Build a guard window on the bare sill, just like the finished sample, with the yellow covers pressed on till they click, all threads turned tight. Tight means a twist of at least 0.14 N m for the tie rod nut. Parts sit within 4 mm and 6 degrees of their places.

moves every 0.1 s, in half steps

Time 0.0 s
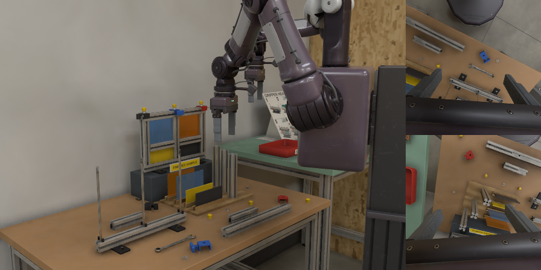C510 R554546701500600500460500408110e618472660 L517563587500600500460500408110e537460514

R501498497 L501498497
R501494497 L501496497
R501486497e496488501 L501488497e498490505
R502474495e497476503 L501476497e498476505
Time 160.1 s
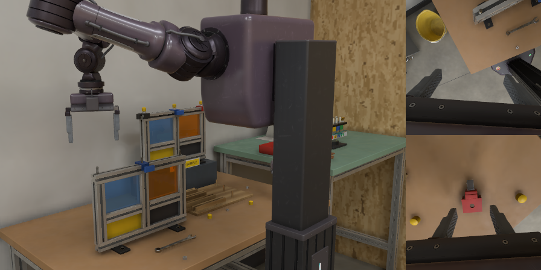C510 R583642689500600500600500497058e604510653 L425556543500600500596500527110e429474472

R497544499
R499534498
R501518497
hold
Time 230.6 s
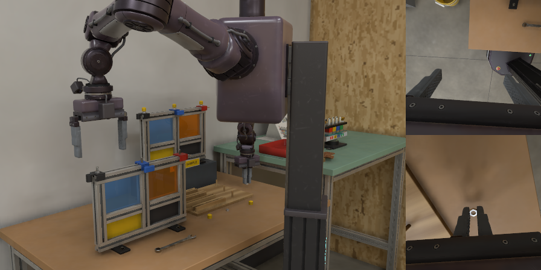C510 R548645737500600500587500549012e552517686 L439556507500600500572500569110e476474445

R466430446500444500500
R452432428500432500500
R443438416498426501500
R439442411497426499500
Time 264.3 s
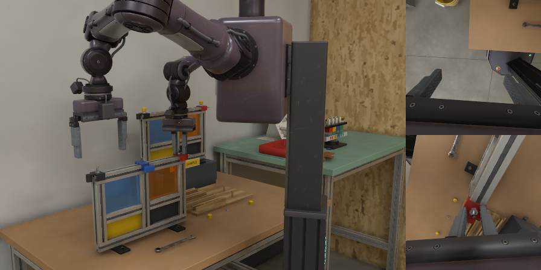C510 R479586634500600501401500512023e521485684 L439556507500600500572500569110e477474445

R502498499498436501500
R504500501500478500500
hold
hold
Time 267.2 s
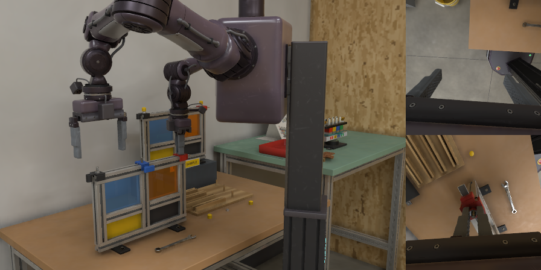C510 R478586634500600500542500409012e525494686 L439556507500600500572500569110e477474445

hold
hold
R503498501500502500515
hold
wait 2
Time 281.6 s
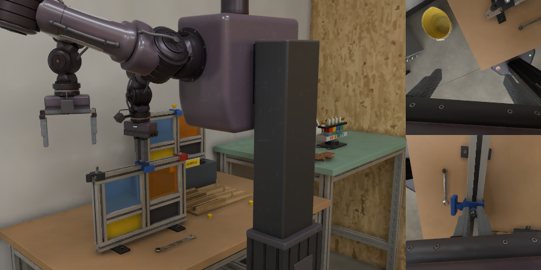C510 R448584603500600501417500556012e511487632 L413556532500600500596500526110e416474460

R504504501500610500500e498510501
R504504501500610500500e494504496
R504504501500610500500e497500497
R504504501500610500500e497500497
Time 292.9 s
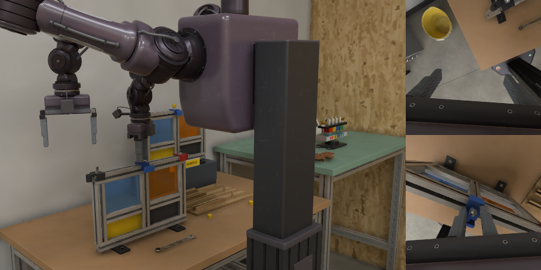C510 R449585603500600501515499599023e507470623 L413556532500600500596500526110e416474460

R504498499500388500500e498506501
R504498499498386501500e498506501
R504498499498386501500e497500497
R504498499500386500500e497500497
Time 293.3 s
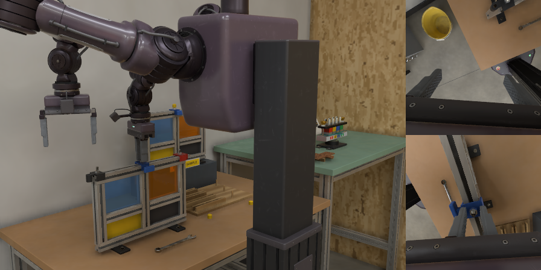C510 R449585603500600500434500575023e507470623 L413556532500600500596500526110e416474460

R504500499500386500500e497504499
R504500499500388500500e497500497
R504500501500396500477e497500497
R504498501500436500500
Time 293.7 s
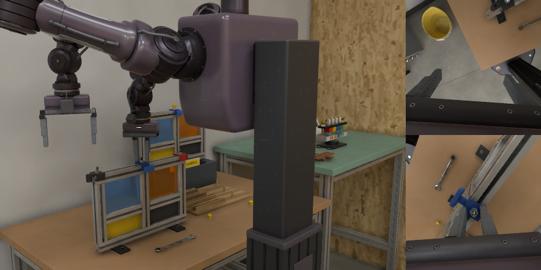C510 R449585603500600501400500501023e507470623 L413556532500600500596500526110e416474460

R503498501500478500500
R502498499
hold
hold
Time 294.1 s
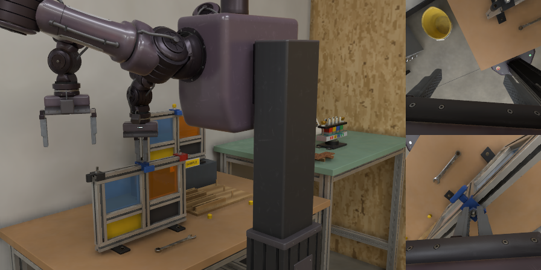C510 R449585603500600501400500491012e507470622 L413556532500600500596500526110e416474460

hold
hold
R504498499500548500500
R504498499500596500500
R504498501500612500500
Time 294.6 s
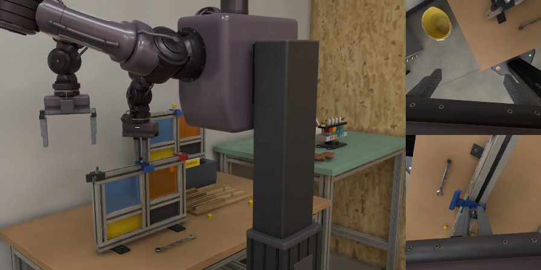C510 R449585603500600501407500537012e507473625 L412556532500600500596500526110e416474460

R504498501501614502500
R504498501501614502500
R504498501500614500500
R504498501500612500500
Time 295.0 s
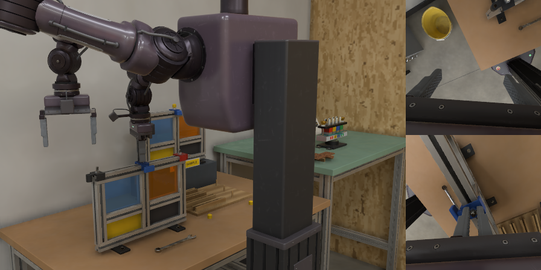C510 R448585603500600501469499595012e509481630 L413556532500600500596500526110e416474460

R504500501500612500500
R504500501500614500500
R504500501500614500500
R504500501500612500500e501514504
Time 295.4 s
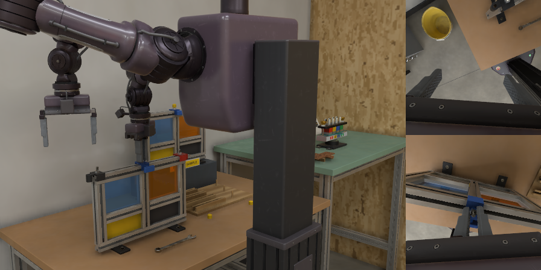C510 R448585603500600500544500590012e511488633 L413556532500600500596500526110e416474460

R504500501500612500500e500500500
R504500501500614500500e497496497
R504500501500614500500
R506500500500612500500e497504499
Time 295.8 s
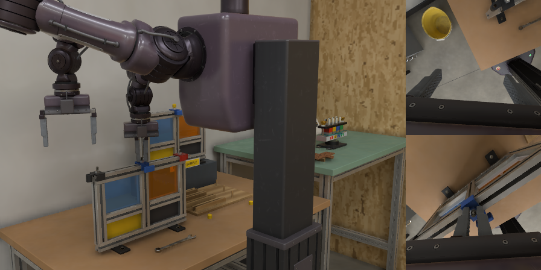C510 R449585603500600500599500514012e511489633 L413556532500600500596500526110e416474460

R506500500500612500500e497496497
R506500500500614500500e497498497
R506500500500614500500e497498497
R506500500499612498500e497504499
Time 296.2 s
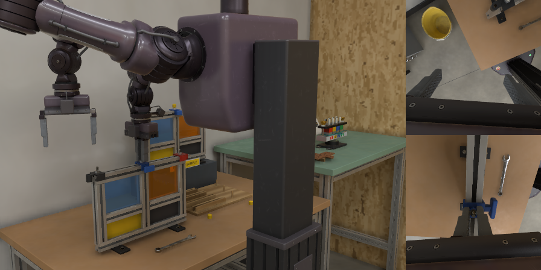C510 R449585603499600500574501433012e512488633 L413556532500600500596500526110e416474460

R506500500499612498500e497504499
R506500500500614500500e494504496
R506500500500614500500e494496494
R506500498499614498500
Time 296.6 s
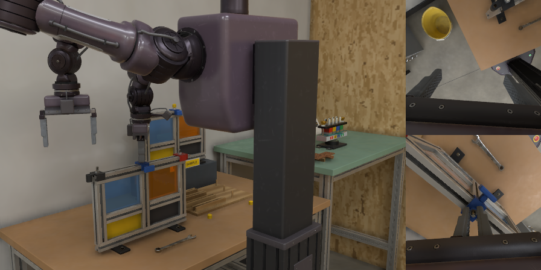C510 R449585603499600501497501400012e512488633 L413556532500600500596500526110e416474460

R506500498499604498511e499522503
R506500500500564500500
R506500500500522500500
hold
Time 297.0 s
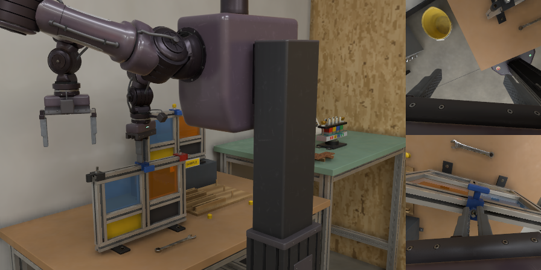C510 R449585603499600501458501409018e512491634 L413556532500600500596500526110e416474460

hold
R502498499
hold
hold
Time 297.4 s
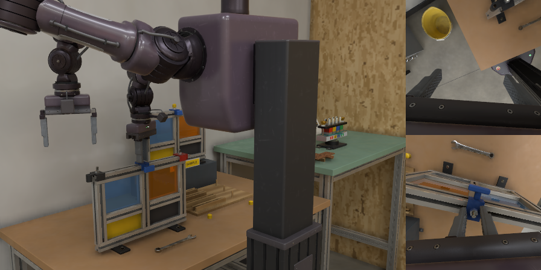C510 R449585603499600501458500409023e512491634 L413556532500600500596500526110e416474460

hold
hold
hold
R504498501500452500500
R504498501500404500500e495474493
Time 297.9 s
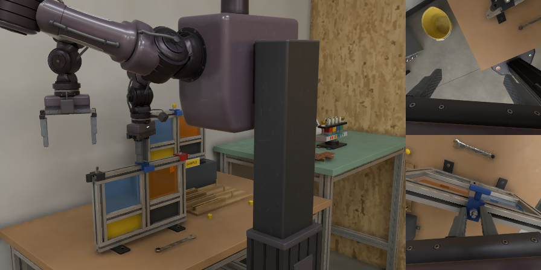C510 R449585603500600501472501404023e512490634 L413556532500600500596500526110e416474460

R502498499500388500500
R503498501500386500500e491468486
R503500501500386500500
R503498501500386500500
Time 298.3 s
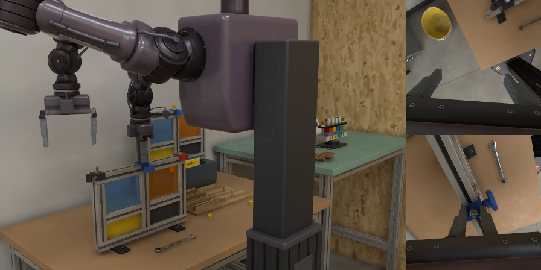C510 R449585603500600501556501417023e510483631 L413556532500600500596500526110e416474460

R502498499498388501500e490470482
R503498501498388501500
R504498499501386502500
R502498499501386502500e487468475
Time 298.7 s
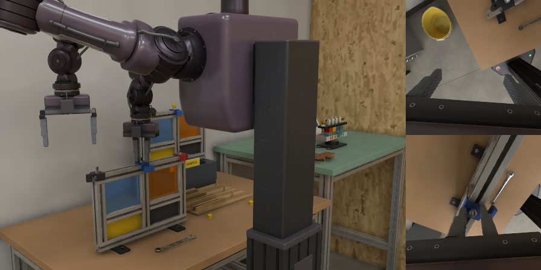C510 R449585603500600500599500489023e509476628 L413556532500600500596500526110e416474460

R502498499500388500500
R502498499500388500500e489484481
R502500499500388500500e495496491
R503498501500386500500e496498495
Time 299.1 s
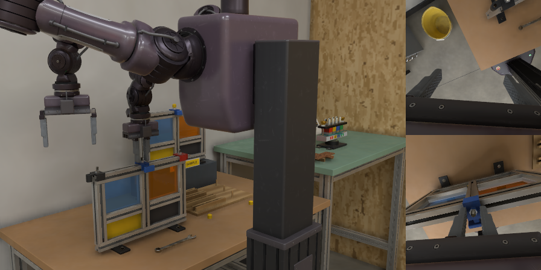C510 R449585603500600500572499569023e507471624 L413556532500600500596500526110e416474460

R504498501498386501500e497500497
R504498499498388501500e497502499
R504500499501388502500e496500495
R504500499501386502500e497500497
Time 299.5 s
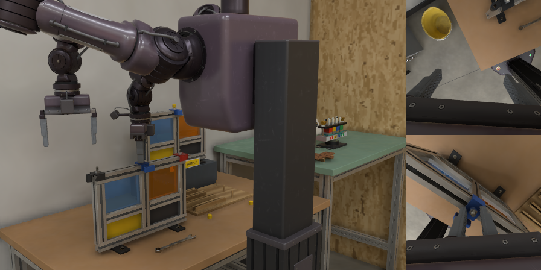C510 R449585603500600501494499600023e507471623 L413556532500600500596500526110e416474460

R504498499500386500500e498506501
R502498499500388500500e498506501
R503500501500388500500e497500497
R504498499500386500500e497498497
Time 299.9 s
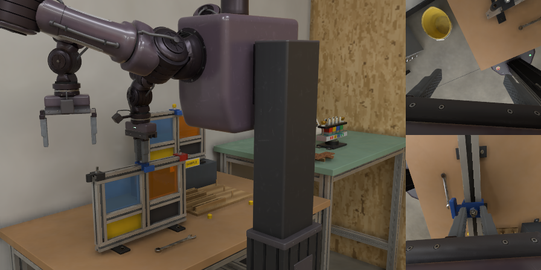C510 R449585603500600501420499560023e507471623 L413556532500600500596500526110e416474460

R504498499500386500500e497502499
R504498499500396500477
R504500501500436500500e495496493
R502498499500478500500
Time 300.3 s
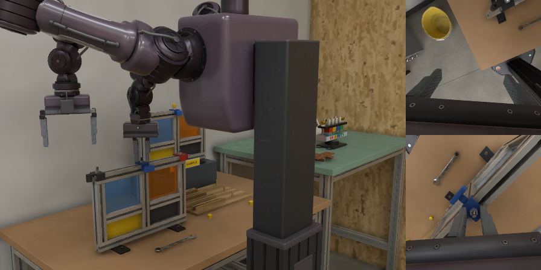C510 R449585603500600501400500492023e507469622 L413556532500600500596500526110e416474460

hold
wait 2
R504498501
hold
hold
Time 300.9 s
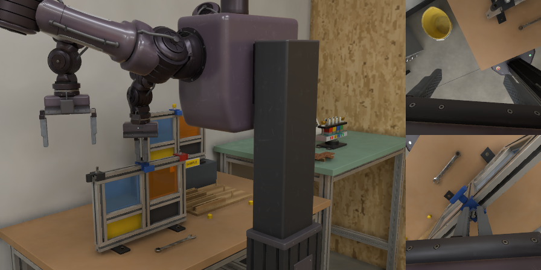C510 R449585603500600501400500491012e506469622 L413556532500600500596500526110e416474460

R504498501500548500500
R504498501500596500500
R504498501500612500500
R504498501500612500500
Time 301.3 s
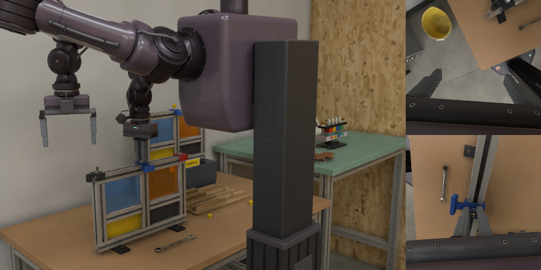C510 R448585603500600501417500556012e508475626 L412556532500600500596500526110e416474460

R504498501500612500500
R505500502500614500500
R505500502500614500500
R506500500500614500500e504530511
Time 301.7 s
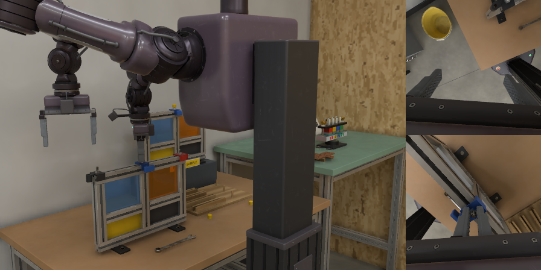C510 R448585603500600501490499600012e509483631 L413556532500600500596500526110e416474460

R506500500500612500500
R506500500500612500500
R506500500500614500500e503528508
R506500500500614500500e498512501
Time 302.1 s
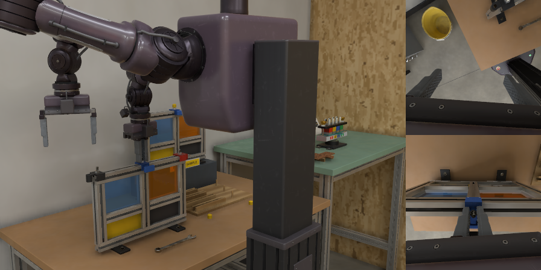C510 R448585603500600501570500571012e511489633 L412556532500600500596500526110e416474460

R506500500500612500500e497502499
R506500500500612500500e497498497
R506500500500612500500e497496497
R506500498500612500500e497504499
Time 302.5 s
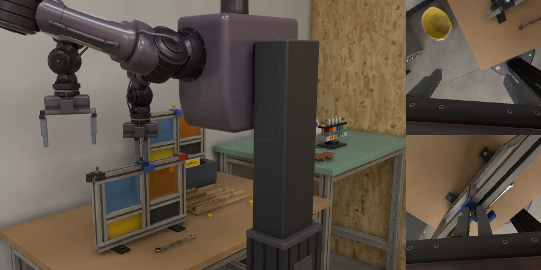C510 R449585604499600501600501493012e511488633 L413556532500600500596500526110e416474460

R506500498498612501500e497506499
R506500498498614501500e497508499
R506500498500614500500e497498497
R506500498500612500500e497506499
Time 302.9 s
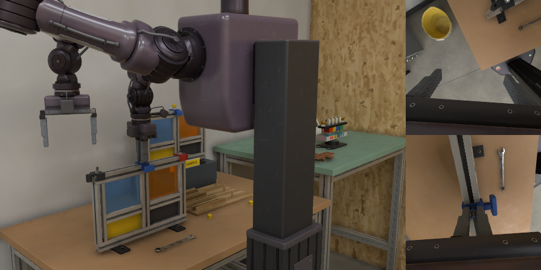C510 R449585603499600501558501419012e511489633 L413556532500600500596500526110e416474460

R504500499500612500500e497504499
R504500499500614500500e494500496
R504500499500614500500e494496494
R504500499500604500511
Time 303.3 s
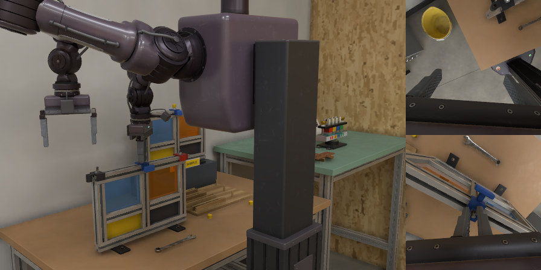C510 R449585603499600501476501403012e511489633 L413556532500600500596500526110e416474460

R504500499500564500500
R504500501500522500500
hold
hold
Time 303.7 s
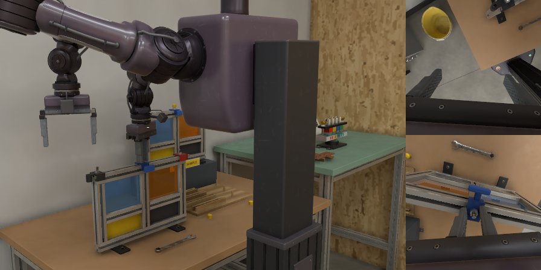C510 R449586603500600501458501409023e511491634 L413556532500600500596500526110e416474460

R502498499
hold
hold
hold
R502498499498452501500
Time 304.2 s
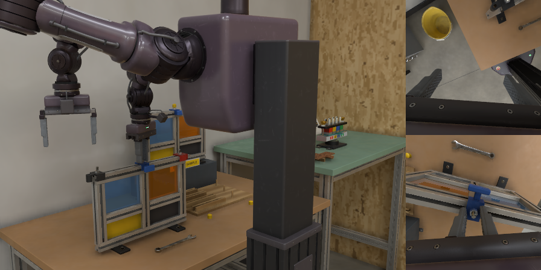C510 R449585603500600501463501407023e511490634 L413556532500600500596500526110e416474460

R503498501498402501500e495476493
R504498501500388500500
R504498501501388502500e491468486
R503500501501388502500
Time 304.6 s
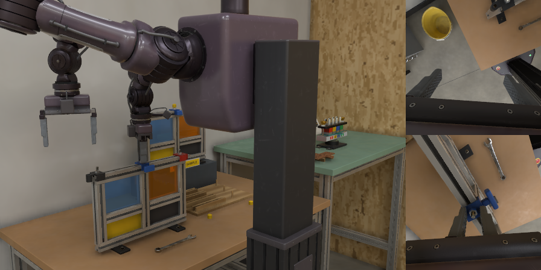C510 R449585603499600500546501411023e511484632 L413556532500600500596500526110e416474460

R503498501500386500500
R504498499500386500500e489468481
R502498499500386500500
R503498501500388500500e487468475
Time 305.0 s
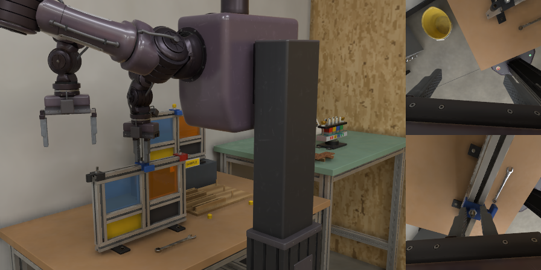C510 R449585603500600500598500479023e509477628 L413556532500600500596500526110e416474460

R503498501501388502500
R502498499501386502500
R502498499500388500500e491488486
R504498499500388500500e494502496
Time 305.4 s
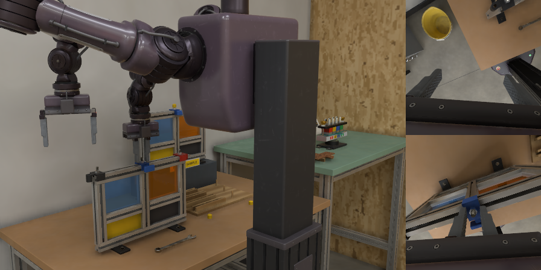C510 R449585603500600500579500561023e507471624 L413556532500600500596500526110e416474460

R503500501500386500500e497504499
R503500501500386500500e496500495
R502498499500386500500e496498495
R503498497500386500500e497502499
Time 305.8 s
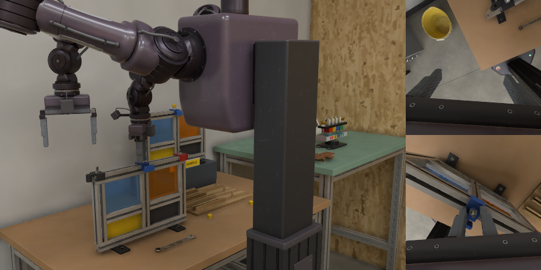C510 R449585603500600501504499600023e507471623 L413556532500600500596500526110e416474460

R504498499500388500500e499506503
R504498501500388500500e497502499
R504498499498386501500e497500497
R504500499498386501500e497502499
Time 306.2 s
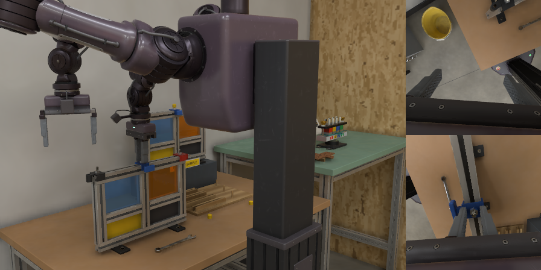C510 R449585603500600500426500567023e507471623 L413556532500600500596500526110e416474460

R504500501500388500500e497502497
R504498501500388500500e496500495
R504498499500394500477
R504498499501436502500
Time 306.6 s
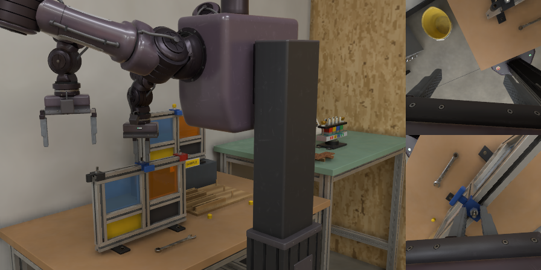C510 R449585603500600501400500494023e506469622 L413556532500600500596500526110e416474460

R502498499500478500500
hold
hold
hold
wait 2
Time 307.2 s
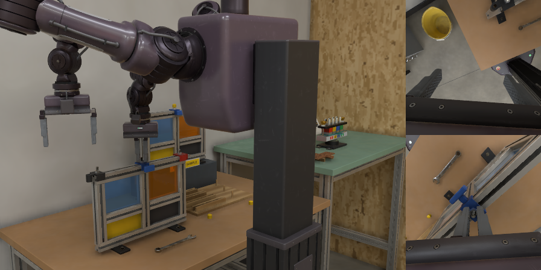C510 R449585603500600501400500490012e506469621 L413556532500600500596500526110e416474460

R504500501500548500500
R504500501500594500500
R504500501500606500500
R504500501500608500500
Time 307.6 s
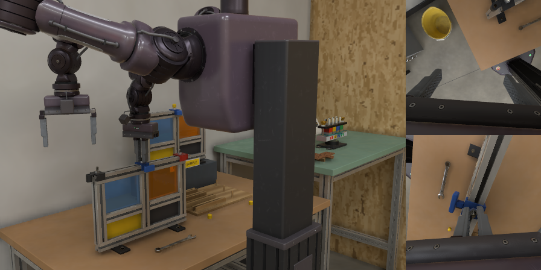C510 R448585603500600501410500544012e507473625 L412556532500600500596500526110e416474460

R504500501500608500500
R504500501500608500500
R504500501500610500500
R504500501500608500500
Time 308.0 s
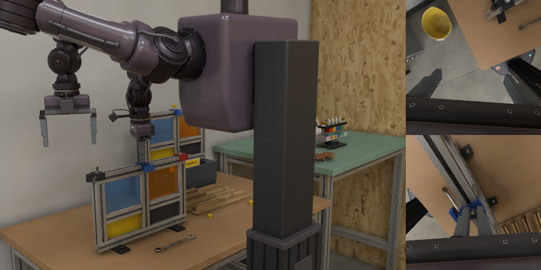C510 R448585603500600501473499596012e509481630 L413556532500600500596500526110e416474460

R506500500500608500500e504530511
R506500500500608500500
R506500500500608500500
R506500500500608500500e502522506
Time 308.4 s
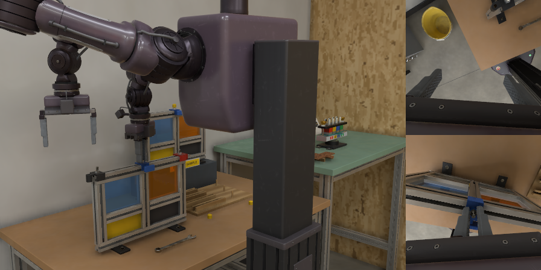C510 R448585603500600501553499585012e511488633 L412556532500600500596500526110e416474460

R506500500500608500500e501506502
R506500500500608500500e501506502
R506500500500608500500e497506499
R506500500500608500500e497506499
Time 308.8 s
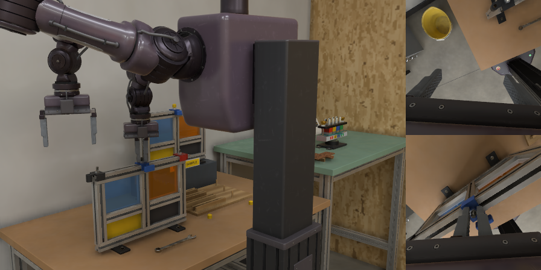C510 R449585603500600501598500518012e511489633 L413556532500600500596500526110e416474460

R506500500500608500500e497504499
R506500498500608500500e497496497
R506500498498608501500e497500497
R506500498500608500500e497504499
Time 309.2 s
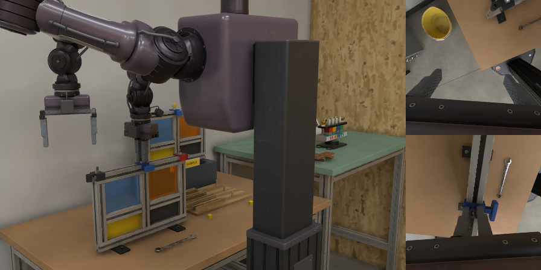C510 R449585603499600500579501439012e511489633 L413556532500600500596500526110e416474460

R506500498500606500500e497504499
R506500498500600500500e497506499
R504500499500562500500
R504500501500522500500
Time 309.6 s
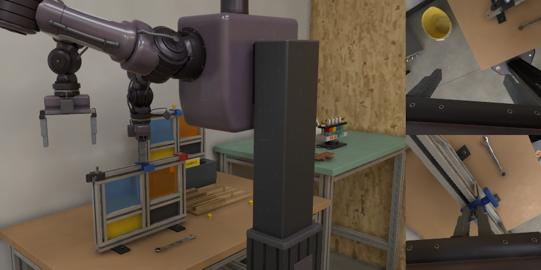C510 R449585603499600501525501403012e511490634 L413556532500600500596500526110e416474460

hold
hold
R504500499500528500500e497502499
R504500499500552500500e494492494
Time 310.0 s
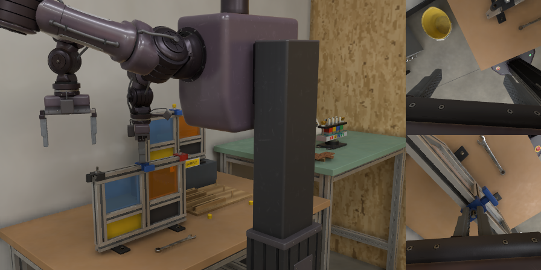C510 R449585603499600501520501402012e512490634 L413556532500600500596500526110e416474460

R504500499500538500500
hold
Re497496497
hold
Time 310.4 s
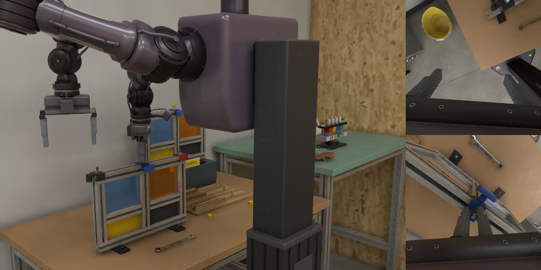C510 R449585603499600501499501400012e511488633 L413556532500600500596500526110e416474460

hold
R504500501500502500515
hold
hold
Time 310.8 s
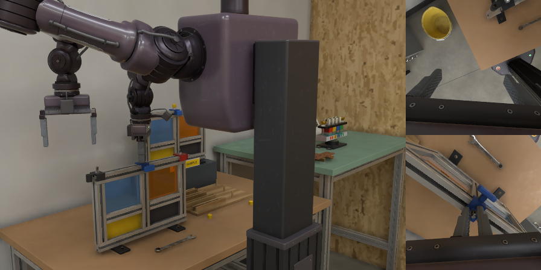C510 R449586603500600501499501400019e511488633 L413556532500600500596500526110e416474460

hold
hold
hold
R502494499
R502476499
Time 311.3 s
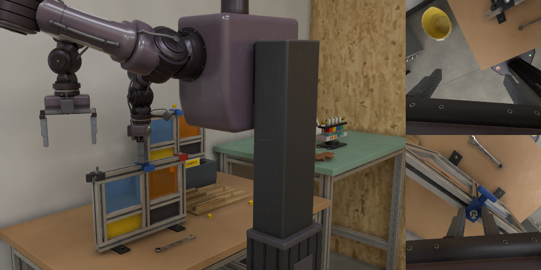C510 R449585603500600501498501400027e511488633 L413556532500600500596500526110e416474460

R508458504500500500509
R536454517e532454514
R569464533500502500500e559452528
R594486546498504501500e583478543
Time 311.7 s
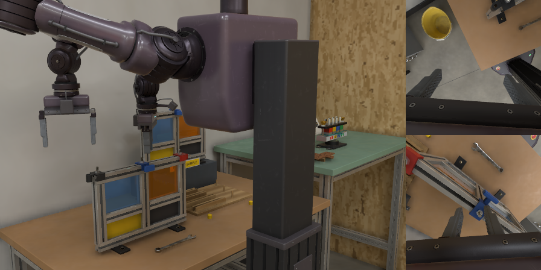C510 R456577607499600501497501400036e519480637 L412556532500600500596500526110e416474460

R606508554498506501500e595500547
R608518556e597508541
R606520554500504500500e598512532
R605524552e607518526
